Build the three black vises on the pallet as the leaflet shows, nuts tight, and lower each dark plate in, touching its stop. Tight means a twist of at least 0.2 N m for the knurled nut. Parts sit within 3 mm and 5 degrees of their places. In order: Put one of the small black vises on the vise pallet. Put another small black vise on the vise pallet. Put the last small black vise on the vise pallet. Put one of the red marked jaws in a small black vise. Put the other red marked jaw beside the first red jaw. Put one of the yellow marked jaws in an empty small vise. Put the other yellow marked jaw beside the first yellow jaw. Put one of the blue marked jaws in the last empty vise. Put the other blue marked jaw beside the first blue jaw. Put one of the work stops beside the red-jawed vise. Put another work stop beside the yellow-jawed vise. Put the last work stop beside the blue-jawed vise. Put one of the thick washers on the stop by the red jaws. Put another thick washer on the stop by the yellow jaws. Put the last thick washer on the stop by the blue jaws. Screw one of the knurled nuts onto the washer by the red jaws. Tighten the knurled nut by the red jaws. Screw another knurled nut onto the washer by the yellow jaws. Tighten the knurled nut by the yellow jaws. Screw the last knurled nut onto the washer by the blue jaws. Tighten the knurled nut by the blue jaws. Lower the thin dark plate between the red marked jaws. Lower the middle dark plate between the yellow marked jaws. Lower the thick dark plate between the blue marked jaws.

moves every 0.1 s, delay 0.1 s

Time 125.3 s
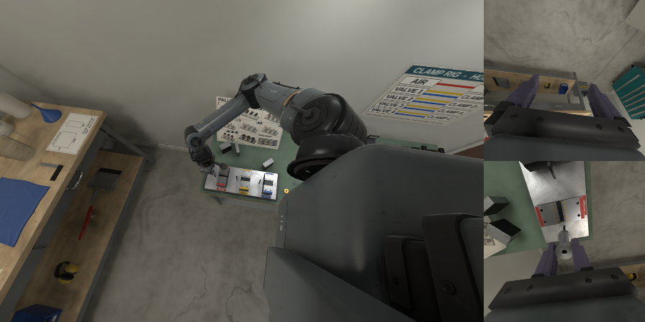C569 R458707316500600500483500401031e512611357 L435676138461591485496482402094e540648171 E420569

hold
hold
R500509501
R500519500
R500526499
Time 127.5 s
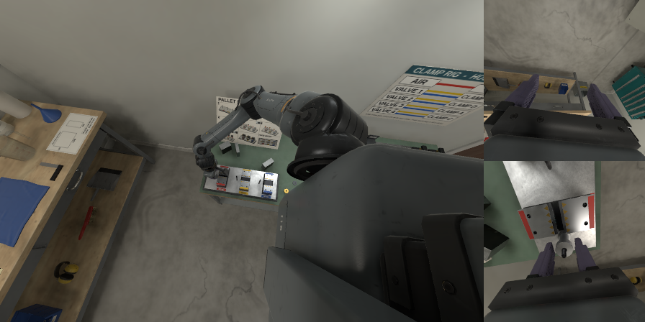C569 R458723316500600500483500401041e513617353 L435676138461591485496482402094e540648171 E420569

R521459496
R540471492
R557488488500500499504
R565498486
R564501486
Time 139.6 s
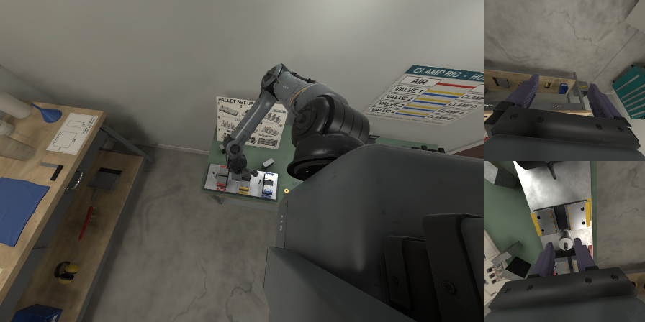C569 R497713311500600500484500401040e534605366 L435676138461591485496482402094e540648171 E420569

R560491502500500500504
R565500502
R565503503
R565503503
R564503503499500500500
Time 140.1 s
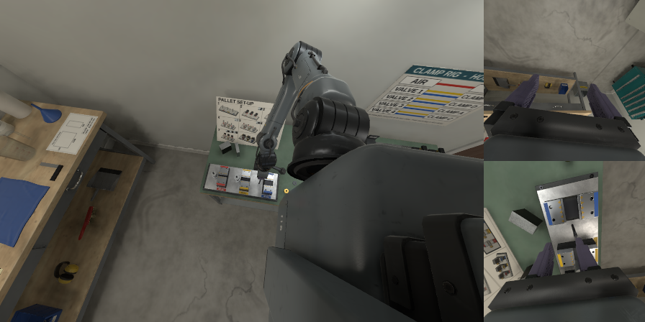C569 R532712312500600500484500401044e550591370 L435676138461591485496482402094e540648171 E420569

R564503503
R563504503
R563504503
R564503503
R564503503e513512493
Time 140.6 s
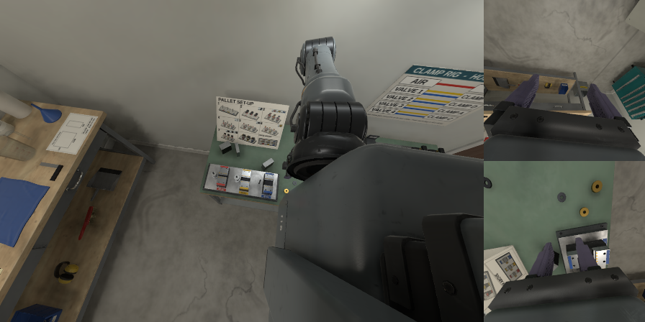C569 R568714313500600499484499401044e559589369 L435676138461591485496482402094e540648171 E420569

R563504503e513516491
R562504503
R563504503
R562506502
R557512502
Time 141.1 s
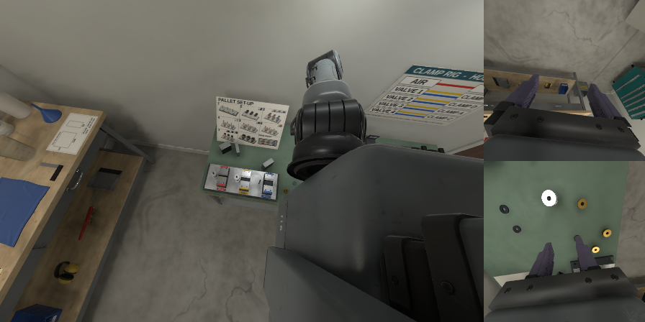C569 R603716315500600499484499401044e569599362 L435676138461591485496482402094e540648171 E420569

R547523502
R533529501
R516528500e507522483
R504522501
R499511501
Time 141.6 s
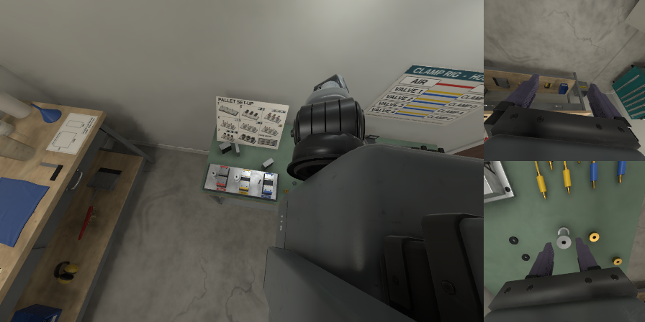C569 R618730315499600499484499401044e576610352 L435676138461591485496482402094e540648171 E420569

hold
hold
hold
R500501500
R500502500
R500504499
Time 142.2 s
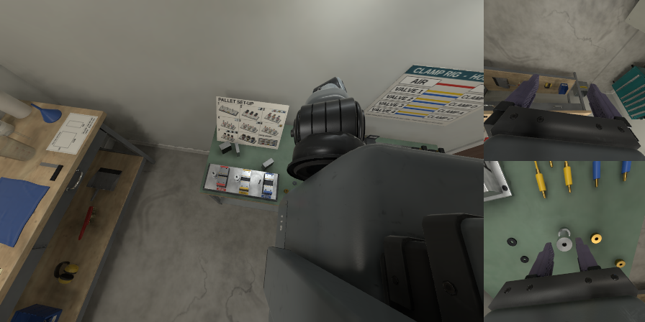C569 R618730315500600500484500401044e575611352 L435676138461591485496482402094e540648171 E420569

R500505499
R500505500
R500505501
R500505500
R500505500
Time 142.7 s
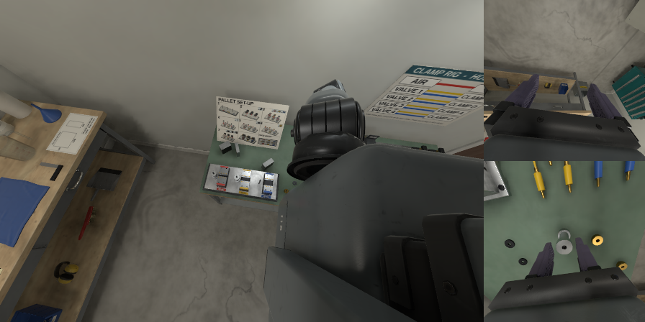C569 R618733315500600499484499401044e576612351 L435676138461591485496482402094e540648171 E420569

R500505500
R500505500
R500505500
R500505500
R500504500
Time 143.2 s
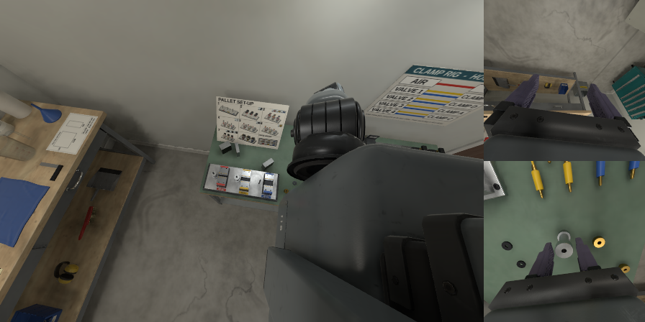C569 R618736315500600499484499401044e576614349 L435676138461591485496482402094e540648171 E420569

hold
hold
R500500500501500500460
R500500500501500500460
R500500500500500500460
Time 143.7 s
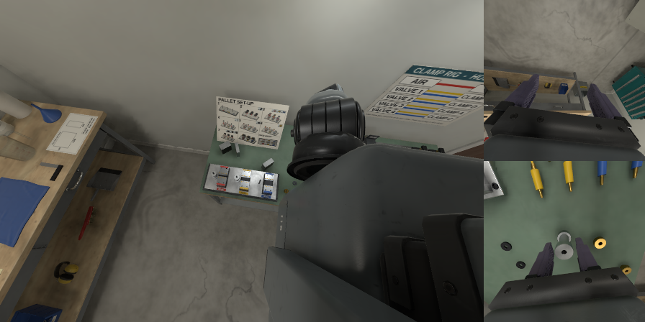C569 R618737315500600500484500401040e576614349 L435676138461591485496482402094e540648171 E420569

R500499501500500500461
hold
hold
hold
R500492500
R499482500
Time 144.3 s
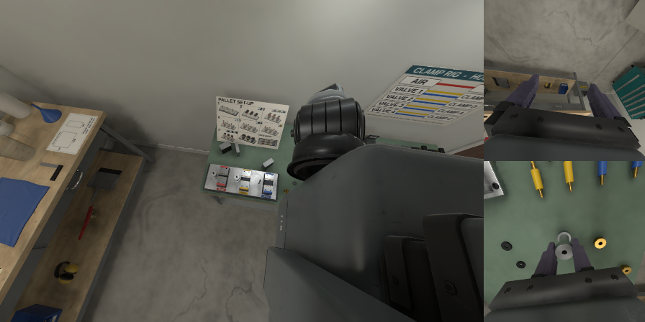C569 R618735315500600500484500401031e576613350 L435676138461591485496482402094e540648171 E420569

R495467500
R487455498
R473454497
R459460495e479471525
R447471494
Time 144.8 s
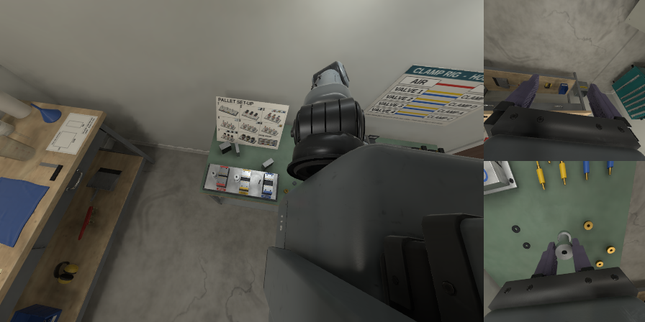C569 R607713314501600500484500401031e570599362 L435676138461591485496482402094e540648171 E420569

R442481494
R440487493
R439488493
R439488493
R440488493
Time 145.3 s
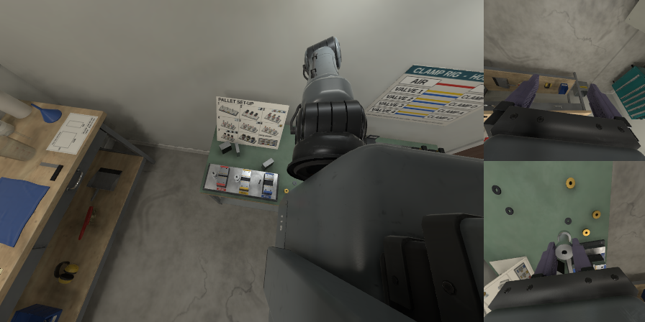C569 R574705310500600500484500401031e560587369 L435676138461591485496482402094e540648171 E420569

R440488493
R440488493
R442489493
R446490493
R449495493499500500500
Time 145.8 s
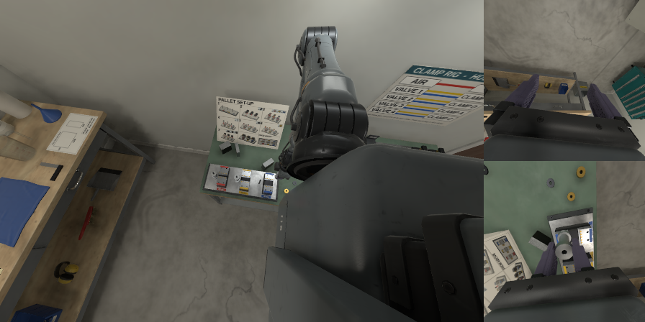C569 R541699307500600500484500401031e553582372 L435676138461591485496482402094e540648171 E420569

R451503494
R462511497500500499500
R480517499
R494515499
R499507499
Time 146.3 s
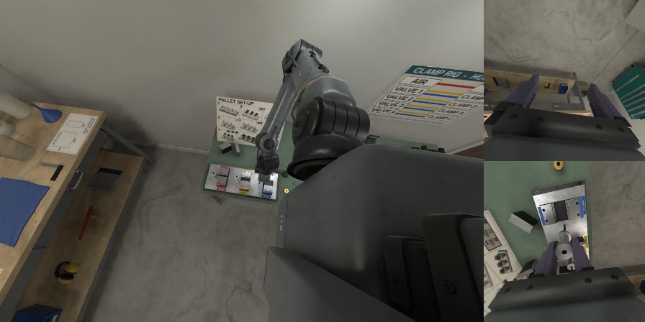C569 R524704305500600500484500401031e547593370 L435676138461591485496482402094e540648171 E420569

hold
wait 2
R501500500
R500501500
R500502501
R500503500
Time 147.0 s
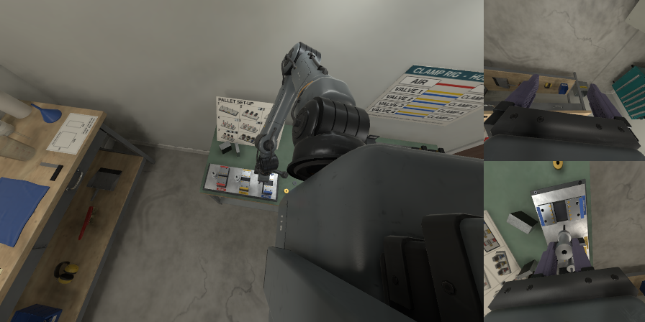C569 R524705305500600500484500401031e547594370 L435676138461591485496482402094e540648171 E420569

R500504500
R500505500
R501504500
R501504500
R500503500e496501500
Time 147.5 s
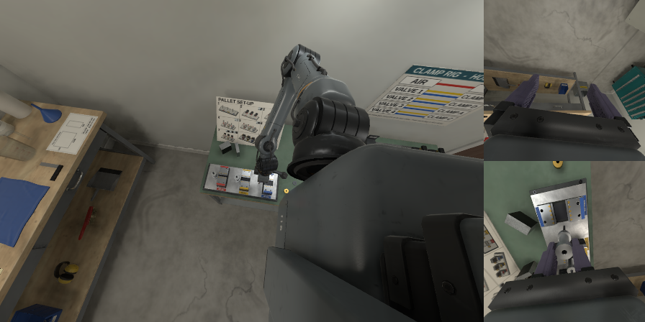C569 R525707305500600500484500401031e547595369 L435676138461591485496482402094e540648171 E420569

hold
hold
hold
R500510500
R500520500
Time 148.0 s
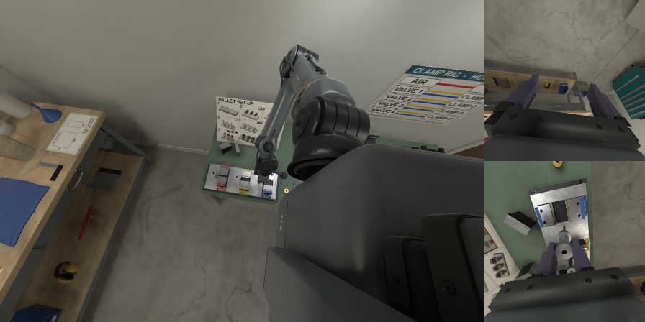C569 R524710305500600500484500401031e546596369 L435676138461591485496482402094e540648171 E420569

R500526500
R500528500
R500529500
R500527500
R500520500
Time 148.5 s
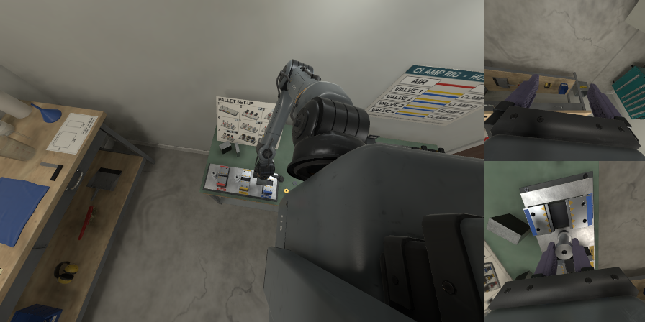C569 R524724305500600500484500401031e545604366 L435676138461591485496482402094e540648171 E420569

R500511500
R500504501
hold
R500500500
hold
R500501500500500500515
R500501500500500500509
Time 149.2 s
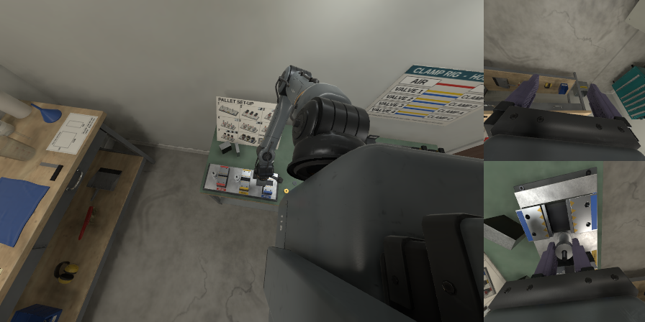C569 R524728305500600500484500401031e545608364 L435676138461591485496482402094e540648171 E420569

hold
hold
R500498500
R500489500
R501479500
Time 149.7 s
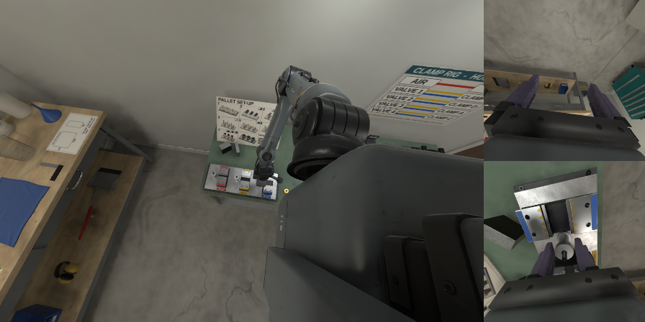C569 R525727305500600500484500401040e545607364 L435676138461591485496482402094e540648171 E420569

R508467501
R519462501
R538478502
R555499502
R563512502
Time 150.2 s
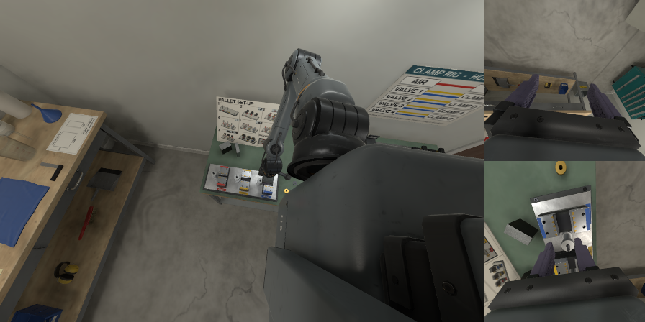C569 R537714306500600500484500401040e552595369 L435676138461591485496482402094e540648171 E420569

R561517503500500500497e514508494
R559518502
R558520503
R553527502
R543534501
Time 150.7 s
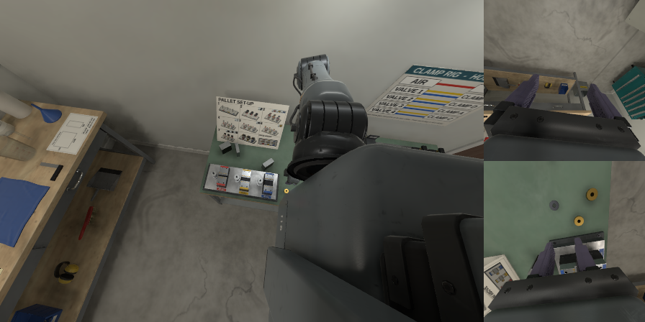C569 R570724307501600499484500401039e560603363 L435676138461591485496482402094e540648171 E420569

R529539500
R518541501
R509535501e500525483
R502525500
R499513500
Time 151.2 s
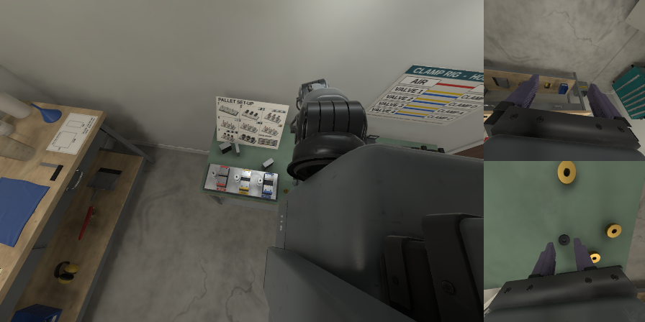C569 R582744307500600500484500401037e563617354 L435676138461591485496482402094e540648171 E420569

hold
hold
hold
R500500500
R500502500
R500504500
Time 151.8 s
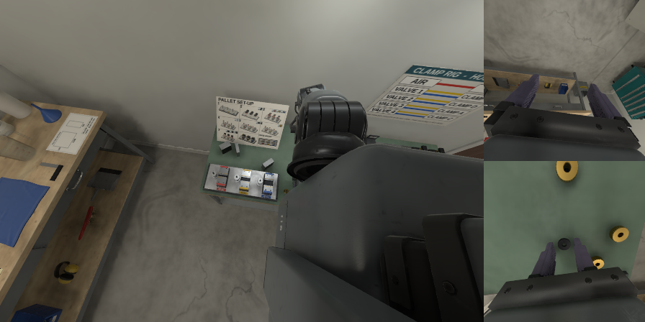C569 R582746307500600500484500401037e563618353 L435676138461591485496482402094e540648171 E420569

R500504500
R500503501
R500503501
R500503500
hold
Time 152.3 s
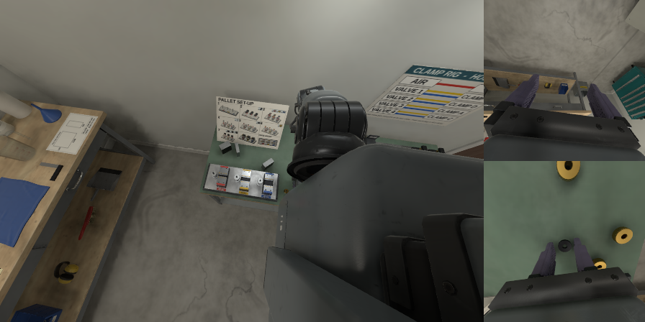C569 R582748308500600500484500401037e563619352 L435676138461591485496482402094e540648171 E420569

hold
R500500500
hold
R500500500500500500463
hold
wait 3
